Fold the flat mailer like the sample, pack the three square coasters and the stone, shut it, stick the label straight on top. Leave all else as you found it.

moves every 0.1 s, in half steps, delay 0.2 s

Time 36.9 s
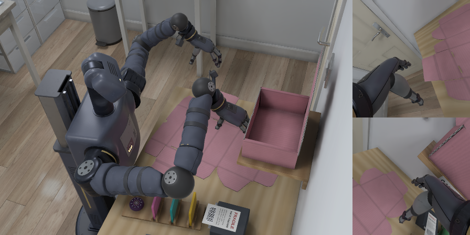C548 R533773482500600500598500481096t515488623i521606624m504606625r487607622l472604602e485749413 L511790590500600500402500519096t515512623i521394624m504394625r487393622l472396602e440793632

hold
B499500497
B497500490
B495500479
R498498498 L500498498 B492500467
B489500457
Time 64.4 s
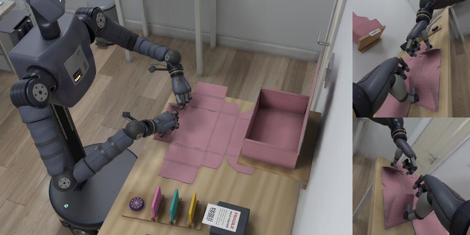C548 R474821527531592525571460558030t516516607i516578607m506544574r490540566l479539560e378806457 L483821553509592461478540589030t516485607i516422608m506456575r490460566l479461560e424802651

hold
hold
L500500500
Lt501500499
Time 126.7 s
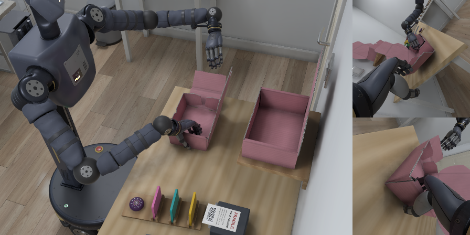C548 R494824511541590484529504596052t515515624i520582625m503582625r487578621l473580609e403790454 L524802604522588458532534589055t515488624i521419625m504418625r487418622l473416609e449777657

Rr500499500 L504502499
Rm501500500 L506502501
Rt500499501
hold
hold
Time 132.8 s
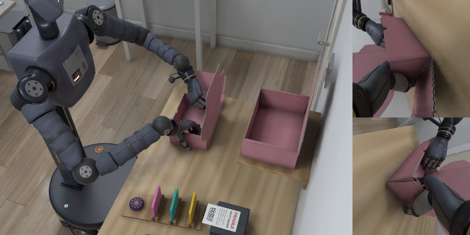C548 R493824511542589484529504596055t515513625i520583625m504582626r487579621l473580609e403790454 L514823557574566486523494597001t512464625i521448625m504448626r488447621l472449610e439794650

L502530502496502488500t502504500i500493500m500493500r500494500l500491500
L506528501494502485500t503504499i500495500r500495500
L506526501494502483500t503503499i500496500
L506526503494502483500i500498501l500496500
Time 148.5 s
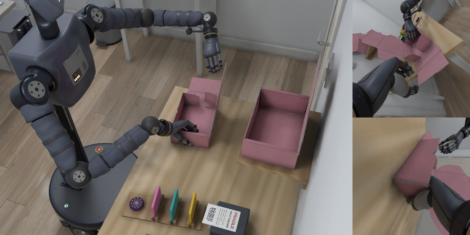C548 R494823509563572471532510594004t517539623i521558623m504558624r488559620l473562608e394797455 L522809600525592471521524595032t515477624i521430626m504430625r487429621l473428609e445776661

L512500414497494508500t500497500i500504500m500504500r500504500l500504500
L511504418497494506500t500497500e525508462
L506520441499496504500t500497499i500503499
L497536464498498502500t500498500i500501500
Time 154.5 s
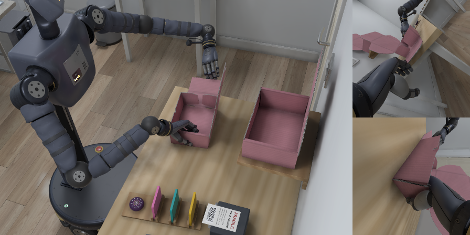C548 R494824509563572471532510594004t516539623i521557623m504558624r488559620l473562608e394797455 L520831612524586454523541588052t515487625i521419625m504422625r487419622l472416610e442784658

L495444462481502507500e495496507
L494438458483502506500m501494501
L496436456484500504500
L493440450488500504500m499500500
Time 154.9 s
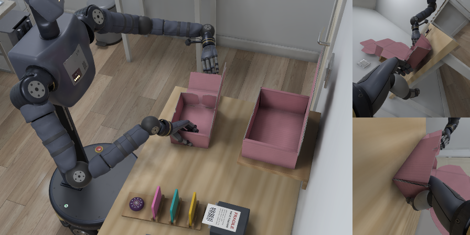C548 R494824509563572471532510594004t516539623i521558623m504558624r488559620l473562608e394797455 L518819605520578441521555581054t515487624i521419625m504418625r487419622l472416610e441785658

L490442445492500503500m500501500
L489450437
L489456433m500501500e501496504
L486464427e504498499
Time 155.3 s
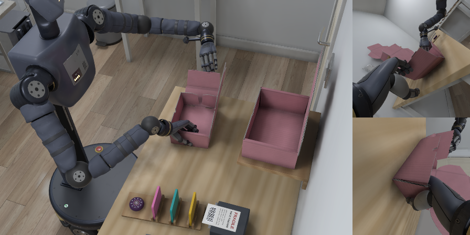C548 R494824509563572471532510594004t516539623i521558623m504558624r488559620l473562608e394797455 L515806594519574436520561576054t515487624i521419625m504418626r487419622l472416610e440784659

L486472423m500500499e505502493
L485488419e506510485
L485502419498500500500e507516479
L488522427496500501500
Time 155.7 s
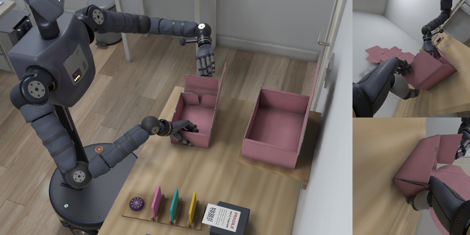C548 R494824509563572471532510594004t516539623i521558623m504558624r488559620l473562608e394797455 L512798578519574436520561577053t515487624i521420625m504419625r487418622l472416610e440784659

L489538437494500503500m500500501
L491548449490500503500i500499501
L495548460490500503500i500499500
L499534476
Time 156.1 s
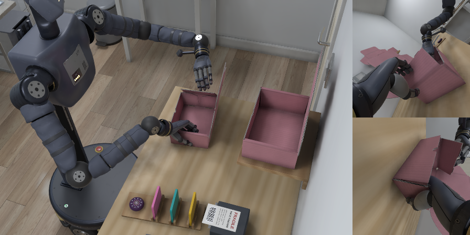C548 R494824509563572471532510594004t516539623i521558623m504558624r488559620l473562608e394797455 L508803564518572433520564574054t515487624i521419625m504419625r487418622l472416610e441789654

Li501499500
L506506497500500500500
hold
hold
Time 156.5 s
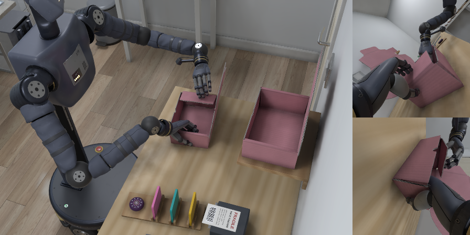C548 R494824509563572471532510594004t516539623i521558623m504558624r488559620l473562608e394797455 L507807560517570430519567572054t515487624i521418625m504419626r487418622l472416610e440794650

L503508494516498496500t500496500i500504500m500505500r500504500l501503500
L502514488531496490500t500495500i500505500r500505500l501504500
L502518488536496485500m500506500r500505500
L503524492536498485500t500501500i500499500m500506500r500505500l500503500
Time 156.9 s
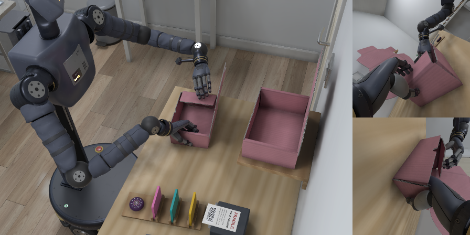C548 R494824509563572471532510594004t516539623i521558623m504558624r488559620l473562608e394797455 L507808559520574435520562576051t515486625i521418626m504421626r487420622l472417610e440793650

L503528494535498487500i500499500m500506500r500505500l500503500
L503530494535498487500t501499500i500501500m500501500r500505500l500506500
L503530495537498487500t501492499i500505499m500501499l500506500e523470503
L504530497536498485500
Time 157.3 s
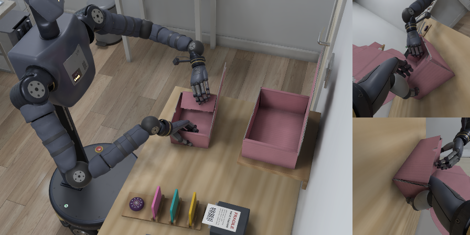C548 R494824509563572471532510594004t516539623i521558623m504558624r488559620l473562608e394797455 L507813559529585457524537590047t514485625i521420626m504427626r487427622l473422610e444787653

L504528497534498485500t500493499i500505500m500503499r500501500l500503500
L504528497535500487500r500502500l500502500
L504524499533500487500t500497500i500504500m500504500l500502500
L506520499527500488500t500496500r500503500l500503500
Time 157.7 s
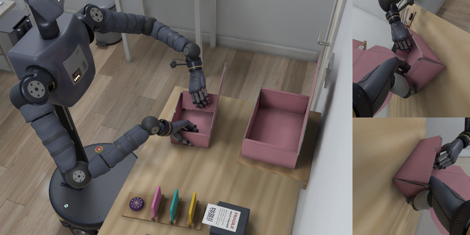C548 R494824509563572471532510594004t516539623i521558623m504558624r488559620l473562608e394797455 L507818559539590480525510596037t515478624i521424625m504428625r487429622l473427610e448782653

L506514503513500492500t500496500i500504500
L507510507501500496500t500496500m500502500r500503500l500503500
L507508509490500497500i500504500m500503500l500503500
L508506511484500498500t500498500r500502500
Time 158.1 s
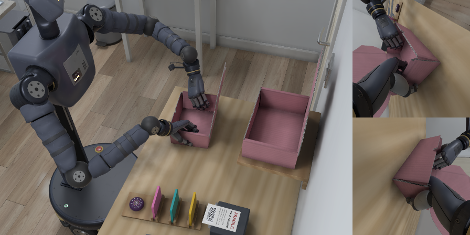C548 R494824509563572471532510594004t516539623i521558623m504558624r488559620l473562608e394797455 L507821560546589494525494597030t515473624i521427625m504431625r487432622l473430610e451781650

L508504511484500500500t500497499i500505499m500504499
L507504507490500501500t500497499
Lt500494499i500508499m500507499l500502500
Lt500495499r500502499
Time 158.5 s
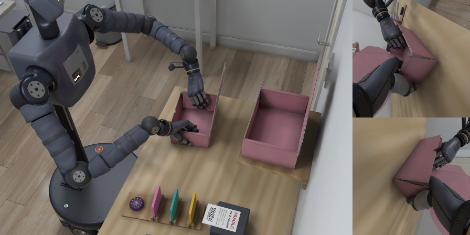C548 R494824509563572471532510594004t516539623i521558623m504559625r488560620l473562608e394797455 L507821561546587485525504597027t515470623i521427625m504430626r487434622l473433610e448781654

R504504499500500500500 L504504499t501494499i500508499
Lt501492498i500509498m500508498l500502500
Lt501490497i500509498
Lt502488496l500502500
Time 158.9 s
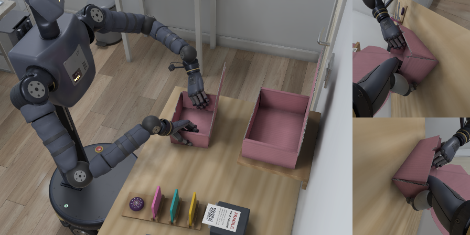C548 R494823509560575472532510594004t517540623i521558624m504559625r488560620l473562608e395797455 L507822561546587484525504597023t515469623i521430625m504433626r487435621l473435610e447782655

Lt502487496i499509498m501507498
Lt502486496
Lt502485496i499509498m500508498r500501500
Lt503484495i500510498l500501500
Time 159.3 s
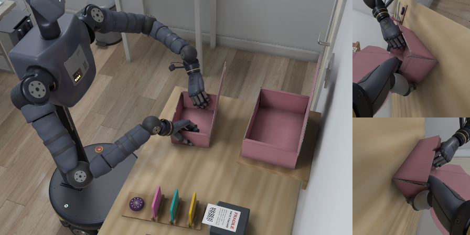C548 R494823509562574472532509594004t517540623i521558624m504559625r488560620l473562608e395797455 L507822561546587484525504597020t515468623i521432625m504434626r487435621l472437610e447781655

R497520496495500495500 L502500502494500499500t503482494m500509497
R495538495493500491500 L505500505488498498500t503481493i500511497r500501500l500502500
R495542495 L505500507488498498500t503480493i499512497m501510497
Lt503480493i499513496m500511496r500502500
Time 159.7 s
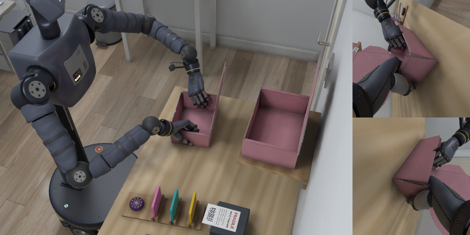C548 R494823509563572471532509594004t517540623i521558624m504559625r488560620l473562608e395797455 L507822562547586482525507597018t515467623i521433625m504435626r487436621l472438610e447782655

Lt504481493i499513496r501503499l500502499
R495540493 Lt504480492i500514496m500512495r501504499l500503499
Lt504479491m501512495
Lt504478491i499514496m501512495
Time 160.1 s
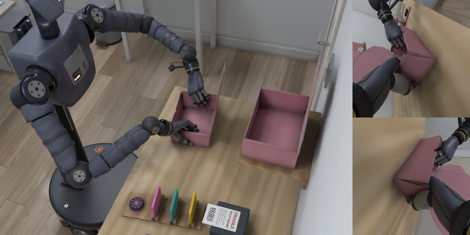C548 R494824509563573471532510594004t516540623i521558624m504559625r488560620l473562608e395797455 L507822562548585478525510596014t515464622i521435625m503436626r488436621l472439609e445782657

Lt504477490r500503499
hold
L504500497498500500500t505475489i499514495m500512495r500504499
L504502497490498501500
